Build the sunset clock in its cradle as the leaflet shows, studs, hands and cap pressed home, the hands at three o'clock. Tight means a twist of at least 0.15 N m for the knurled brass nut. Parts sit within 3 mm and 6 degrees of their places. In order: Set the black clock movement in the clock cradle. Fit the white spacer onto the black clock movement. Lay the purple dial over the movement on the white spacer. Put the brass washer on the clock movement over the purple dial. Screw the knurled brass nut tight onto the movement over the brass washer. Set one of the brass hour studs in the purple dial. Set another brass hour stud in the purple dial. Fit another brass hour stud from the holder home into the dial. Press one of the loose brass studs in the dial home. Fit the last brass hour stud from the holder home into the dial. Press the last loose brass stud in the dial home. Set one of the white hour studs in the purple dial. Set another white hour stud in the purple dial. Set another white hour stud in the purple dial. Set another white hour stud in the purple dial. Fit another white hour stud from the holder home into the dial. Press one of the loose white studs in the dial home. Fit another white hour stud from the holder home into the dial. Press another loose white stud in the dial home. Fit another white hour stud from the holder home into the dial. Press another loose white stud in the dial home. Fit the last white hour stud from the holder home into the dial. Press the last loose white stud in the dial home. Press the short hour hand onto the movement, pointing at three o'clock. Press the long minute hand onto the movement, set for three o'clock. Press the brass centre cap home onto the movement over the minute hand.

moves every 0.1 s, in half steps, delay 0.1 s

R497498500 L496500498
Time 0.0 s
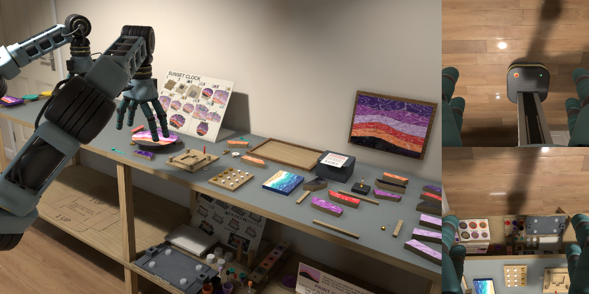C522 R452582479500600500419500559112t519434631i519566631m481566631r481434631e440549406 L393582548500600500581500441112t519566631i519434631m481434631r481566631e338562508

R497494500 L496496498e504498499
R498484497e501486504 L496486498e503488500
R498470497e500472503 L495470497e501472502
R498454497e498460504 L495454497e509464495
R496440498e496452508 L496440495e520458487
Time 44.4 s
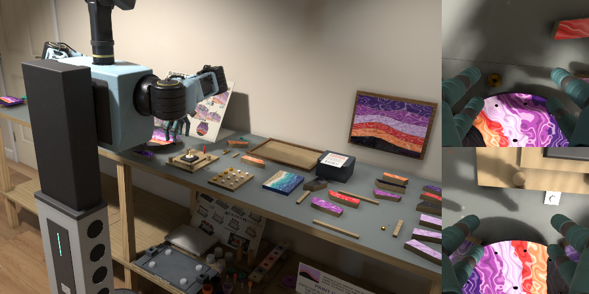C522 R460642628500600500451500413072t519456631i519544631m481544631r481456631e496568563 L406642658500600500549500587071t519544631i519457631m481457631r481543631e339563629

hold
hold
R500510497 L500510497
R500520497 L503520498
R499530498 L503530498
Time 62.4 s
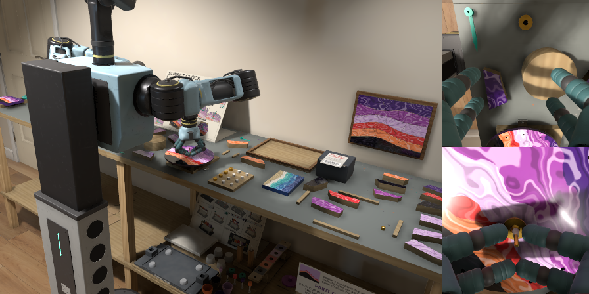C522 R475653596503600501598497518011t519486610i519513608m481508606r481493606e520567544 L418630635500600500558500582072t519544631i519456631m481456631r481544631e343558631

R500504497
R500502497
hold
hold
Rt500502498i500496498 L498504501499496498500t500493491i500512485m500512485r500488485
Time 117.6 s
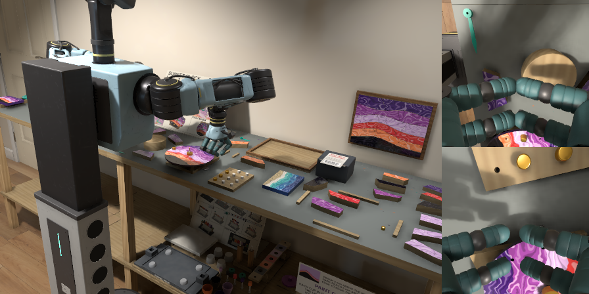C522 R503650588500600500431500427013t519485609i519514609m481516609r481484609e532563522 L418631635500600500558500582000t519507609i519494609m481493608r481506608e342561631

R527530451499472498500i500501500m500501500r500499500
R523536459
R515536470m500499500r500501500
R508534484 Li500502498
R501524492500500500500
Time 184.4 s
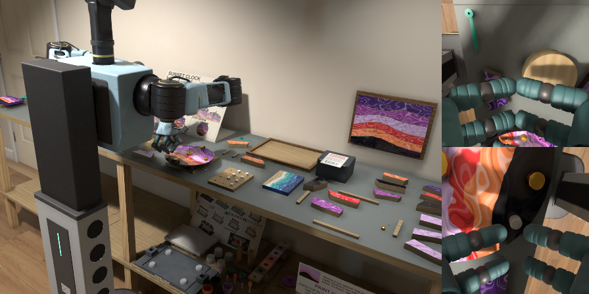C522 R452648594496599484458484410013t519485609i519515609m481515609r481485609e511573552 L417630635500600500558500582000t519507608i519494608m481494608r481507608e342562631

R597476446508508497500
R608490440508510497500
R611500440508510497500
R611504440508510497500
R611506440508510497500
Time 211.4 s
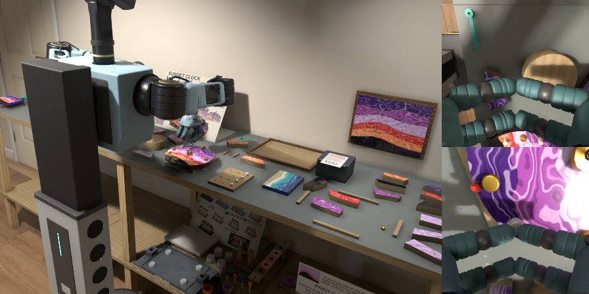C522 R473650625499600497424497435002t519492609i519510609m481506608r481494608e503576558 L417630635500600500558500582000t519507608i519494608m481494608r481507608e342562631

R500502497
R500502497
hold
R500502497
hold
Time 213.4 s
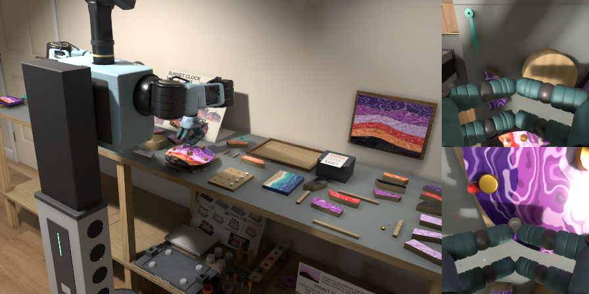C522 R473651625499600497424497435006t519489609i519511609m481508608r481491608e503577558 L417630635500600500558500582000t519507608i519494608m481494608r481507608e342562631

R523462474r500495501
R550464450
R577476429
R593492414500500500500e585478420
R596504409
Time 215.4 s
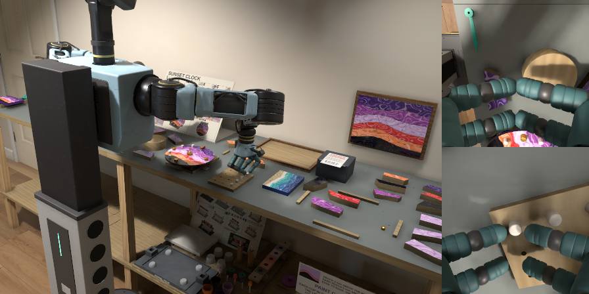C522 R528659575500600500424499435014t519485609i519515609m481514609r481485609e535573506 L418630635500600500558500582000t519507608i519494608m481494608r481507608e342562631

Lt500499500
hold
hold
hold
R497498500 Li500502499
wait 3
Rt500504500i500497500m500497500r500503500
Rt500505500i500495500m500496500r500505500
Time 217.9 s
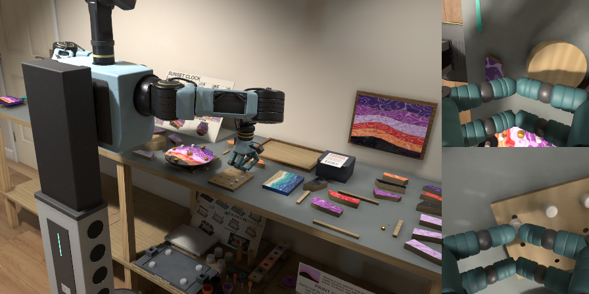C522 R527655577500600500424500435001t519493609i519510610m481506608r481494608e535572506 L424634626499600500544500590000t519507609i519494608m481494608r481507608e352563635

R423470564500440500500i500492494 L561534416499456498500e590506518
R405476577500420500500 L561534416500456497500e598508512
R396482587500412500500 L561534416500456497500e603510505
R390486590501412502500 L561534416499456498500
R393488587501418502500 L561534416499456498500
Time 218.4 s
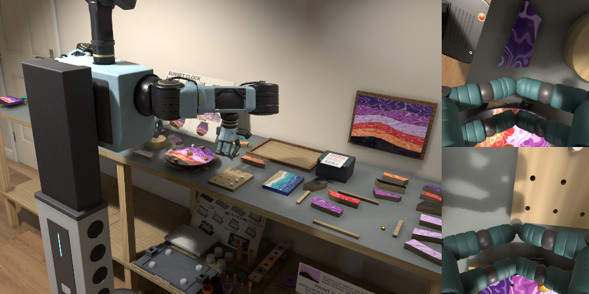C522 R508649593500600499467499406001t519493609i519510610m481506608r481494608e530570526 L439642607499600501512499599000t519507609i519494608m481494608r481507608e375565637

R400488579503426500500 L561532419499458498500
R418488564503440500500 L551528429499464498500
R439490548503456500500 L539520446499472498500
R464494528501474502500 L522512467500482497500
hold
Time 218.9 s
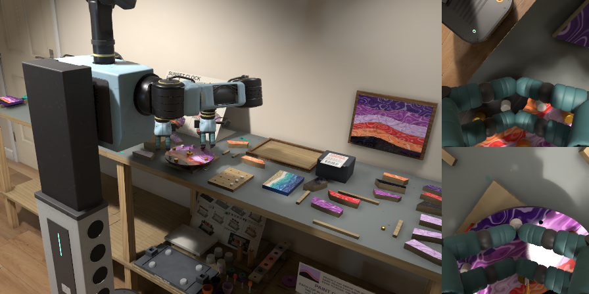C522 R490647608500600500515500401001t519493609i519510610m481506608r481494608e521571542 L450648592499600500484500599000t519507609i519494608m481494608r481507608e392570634

L502502493
hold
R500500497502500499500
hold
hold
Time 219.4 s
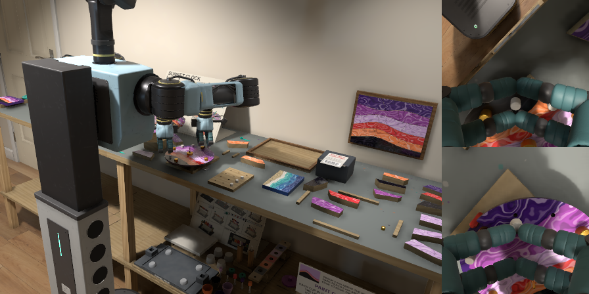C522 R489647609500600500518500402001t519493609i519510610m481506608r481494608e521572542 L451649591500600500482500598000t519507609i519494608m481494608r481507608e392571634

hold
R499502498497500500500t500504498i500491493
R498506501493500498500
R498510501492500496500 L500502500
R498512501493500498500
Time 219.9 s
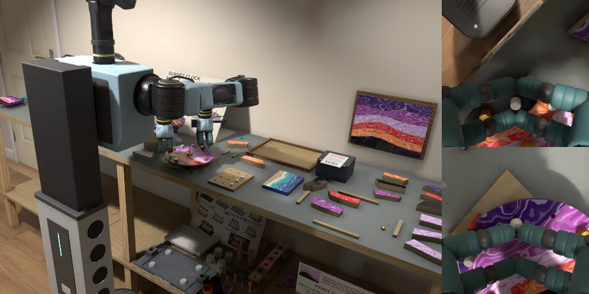C522 R489648609501600497518497402001t519492610i519510609m481506608r481494608e520572544 L451649591500600500482500598000t519507609i519494608m481494608r481507608e392571634

R499512498496500498500 L497504500
R499510498
R500506497 L499502498
R499504498 L499502498
L499504498
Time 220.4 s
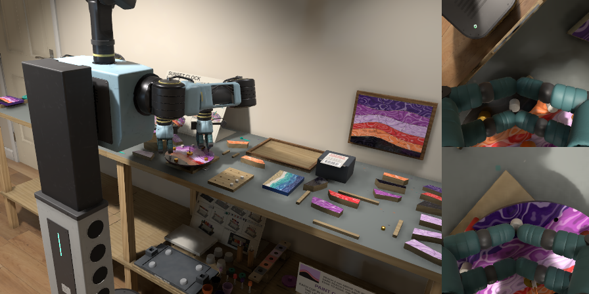C522 R489650609502600495518495402001t519492610i519509609m481506608r481494608e519573545 L451650591500600500482500598000t519507609i519494608m481494608r481507608e392571634

R499502498
L499502498
R499502498 L500502500
R499502498
R499504498 L499502498
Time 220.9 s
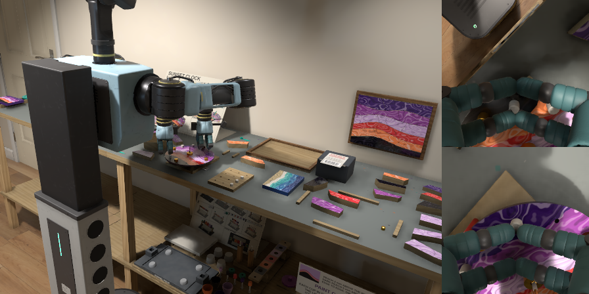C522 R489651609502600495518495402001t519492610i519509609m481506608r481494608e519573545 L451651592500600500482500598000t519507609i519494608m481494608r481507608e392571634

R499504498i500493495 L499502498
hold
R499504498
R499498498
hold
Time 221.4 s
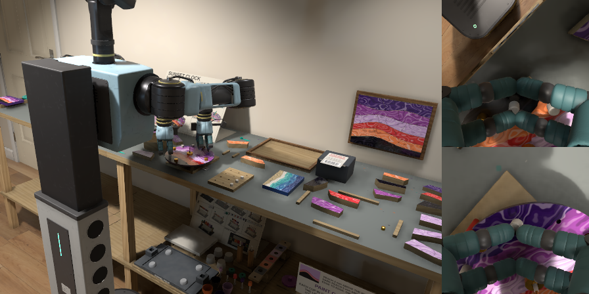C522 R489651609502600495518495402001t519491610i519509608m481506608r481494608e518574545 L451651592500600500482500598000t519507609i519494608m481494608r481507608e392572634

hold
Rt500506495i500494497
hold
hold
hold
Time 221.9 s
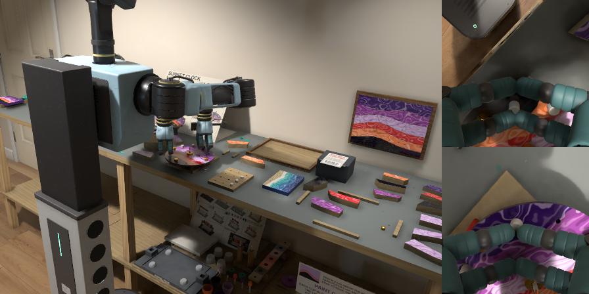C522 R489651609502600495518495402001t519492609i519510609m481506608r481494608e518574545 L451651592500600500482500598000t519507609i519494608m481494608r481507608e392572634

R500500497506500501500
R499498496514500502500
R499496496521500504500
R498498494518500504500
R499500496512500503500
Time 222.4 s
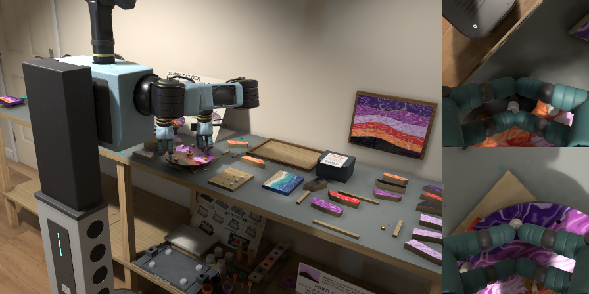C522 R489651609500600505518505402001t519493609i519510610m481506608r481494608e522573541 L451651592500600500482500598000t519507609i519494608m481494608r481507608e392572634

hold
R499502498
Rt500504498i500492494
R499502498 L499500498
R499502498
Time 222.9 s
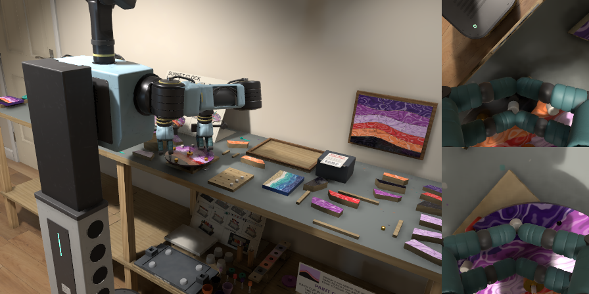C522 R489651609500600507518507402001t519492609i519510610m481506608r481494608e523574540 L451651592500600500482500598000t519507609i519494608m481494608r481507608e392572634

R499504498
hold
hold
hold
R499510498t500506496i500491493m500494496r500505496 L499510498
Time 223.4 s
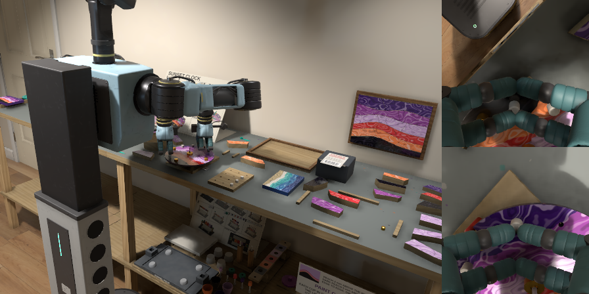C522 R489652609500600507518507402001t519492610i519510609m481506608r481494608e523574540 L451651592500600500482500598000t519507609i519494608m481494608r481507608e392572634

R499516498t500508494i500488490m500491493r500509493 L499520498
R499522498t500509493i500487490m500490492r500510492 L497528500
R499526498 L497530500
R499526498 L498530501m500499502r500500502
Lr500501504
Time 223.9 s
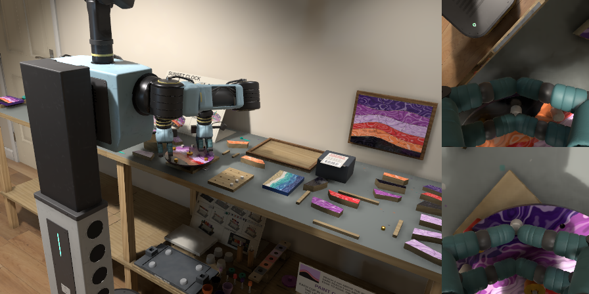C522 R489653609501600508518508402002t519492608i519510607m481505608r481495607e522574541 L451653591502600501482500598000t519507609i519494608m481495603r481506603e392573633

R500518497 L498516504m500498505
R500512497 L497504502r500502505
R500504497 L497494502m500497506r500502506
R500498497 L498486501r500503505
L497488500
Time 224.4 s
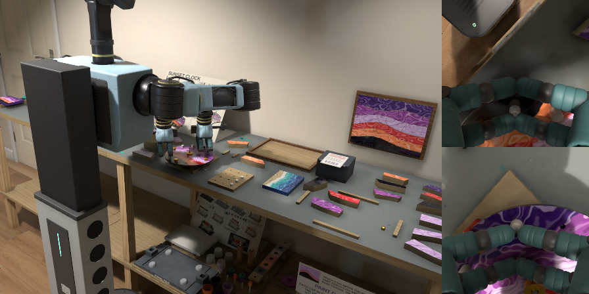C522 R489652609501600508518507402002t519492608i519510607m481505608r481495607e522574540 L451653592501600500482500598000t519507609i519494608m481493606r481507606e392573634

Lm500499502
Lm500501500r500499500
Lm500502500r500498500
Lr500497500
R499500498t500507494i500490493m500493494r500507494 L500498500m500502500
Rt500502498i500497498m500498498r500502498 L499488511
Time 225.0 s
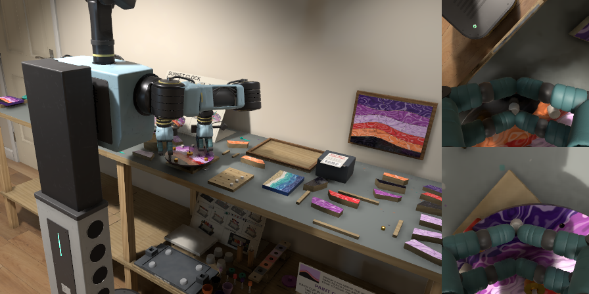C522 R489652609500600507518507402001t519492609i519510608m481505608r481495607e522574540 L451652592500600500482500598000t519507609i519494608m481493608r481507608e392572634

Rt500499500i500501500m500501500r500499500 L497478525500506500500
R499498498t500497500i500504500m500503500r500497500 L494480541500532500500m500502499
R500494497t500494500i500506500m500505500r500495500 L491490550500562500500
R502478493t500493500m500507500r500493500 L491498553500568500500
R509462483t500496500i500503501r500494501 L492502545500558500500
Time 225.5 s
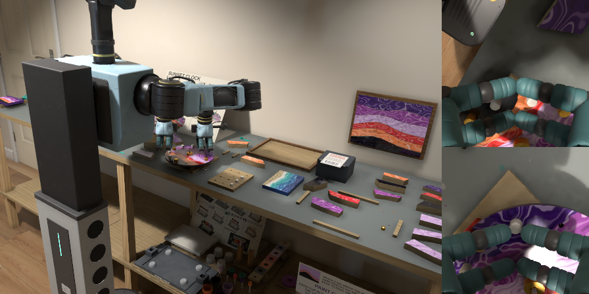C522 R489651609500600507518507402011t519487609i519514608m481511608r481490608e523574540 L450649600500600500510500600000t519507609i519494608m481493608r481507608e386570635

R526462462500508500500m500504501 L495502527502534499500
R544472440498518501500r500497501 L499500511
R558490421496528501500
R567502411494534502500m500501500
R572510405493538501500m500501500 L499500498501500502500
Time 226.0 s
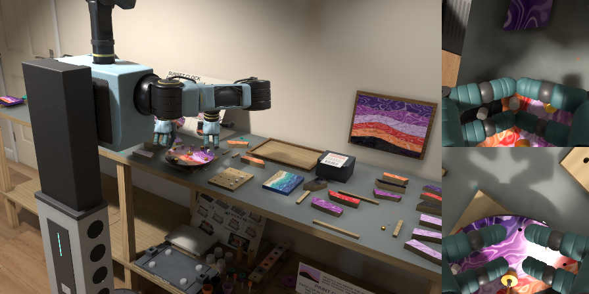C522 R499646596500600506504506400014t519485609i519515609m481514609r481485609e530570526 L450649604501600500525500597000t519507609i519494608m481493608r481507608e384569636

R576514399493538501500e530496400 Lm500502499
R575516398493538501500e523494400
R572518400493540501500 Le503492500
R566522410493536501500
R558528421493530501500
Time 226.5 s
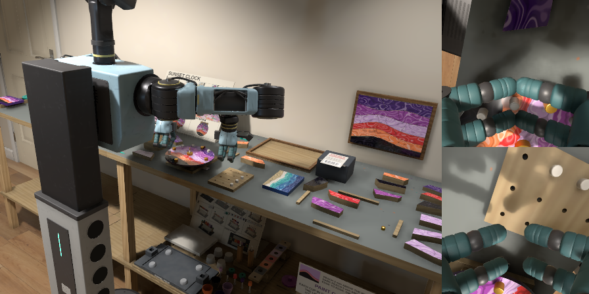C522 R515650574500600502474502403014t519485609i519515609m481515609r481485609e535570504 L449649604500600500525500597000t519507609i519494608m481493608r481507608e385568636

R543538441496518501500
R527544461
R514542479
R504534492
R498520497
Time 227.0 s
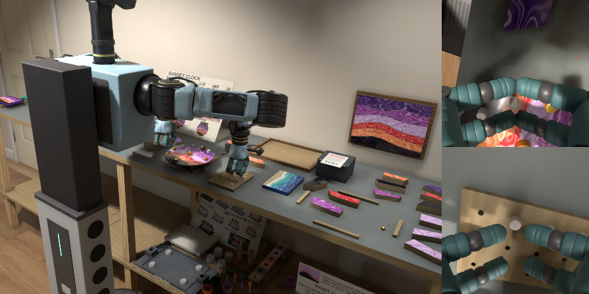C522 R522659566500600500467500406014t519485609i519515609m481515609r481485609e535573497 L450649604500600500525500597000t519507609i519494608m481493608r481507608e385568636

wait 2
R499500498
hold
Rt500505500i500495500m500495500r500505500
hold
R497498500t500505500i500495500m500495500r500505500
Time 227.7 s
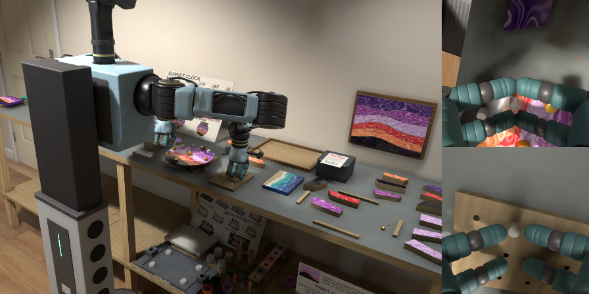C522 R522660566500600500467500406010t519487609i519513609m481513609r481487609e535573497 L450649604500600500525500597000t519507609i519494608m481493608r481507608e385568636

Rt500500499m500495500r500505500
Rt500499499i500500499m500495500r500505500
Rm500495500r500505500
Rt500501500i500498499m500500499r500500499
Rt500503499i500496498m500498498r500502498
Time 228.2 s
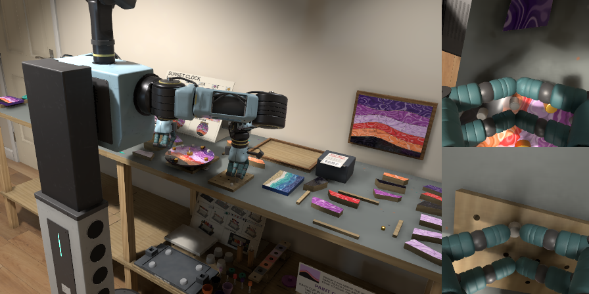C522 R522660566500600500467500406006t519489609i519511609m481507609r481493609e535573497 L450649604500600500525500597000t519507609i519494608m481493608r481507608e385568636

Ri500495498m500498497r500502497
R497492500m500497498r500503498
R497484500t500502499i500496498
R494472505t500502499
R487464513i500496498m500497498r500503498
R468460533500496500500t500503498m500496497r500504497
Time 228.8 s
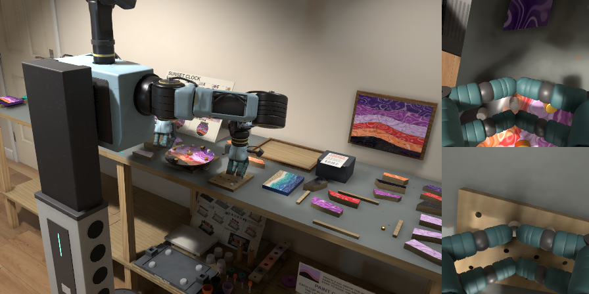C522 R521657566500600500467500406002t519490608i519508608m481506608r481494608e535572497 L450649604500600500525500597000t519507609i519494608m481493608r481507608e385568636

R447462552500490500500i500495497m500495497
R432468572500484500500t500504498r500505497
R424476581500480500500t500502499i500496498m500497499r500503499
R419484584500478500500i500498499m500499500r500501500e481496609
R418486583500480500500
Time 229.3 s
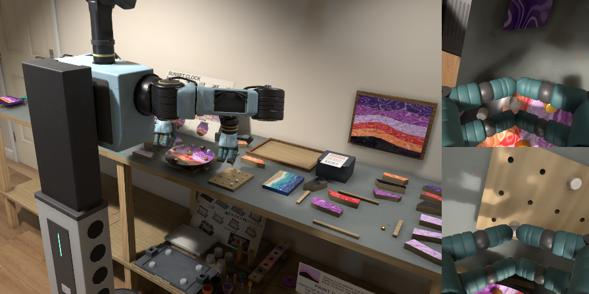C522 R509650580500600500476500403002t519490608i519508609m481506608r481494608e534571514 L450649604500600500525500597000t519507609i519494608m481493608r481507608e385568636

R419486582500480500500i500497498m500498498r500503498
R425488577501482502500i500496497m500497498
R437490562503486500500t500503498m500496497r500504497
R455492546503490500500i500495496r500504497
R471494525i500494496m500495497r500505497
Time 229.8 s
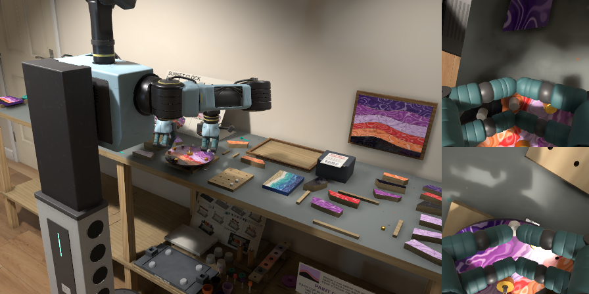C522 R493647597500600499490499401002t519490608i519508609m481506608r481494608e527571533 L449649604500600500525500597000t519507609i519494608m481493608r481507608e385568636

R487498510
Rt500503499i500496497m500497498r500503498
Rt500502499i500497498m500499499r500501499
hold
Rr500502499
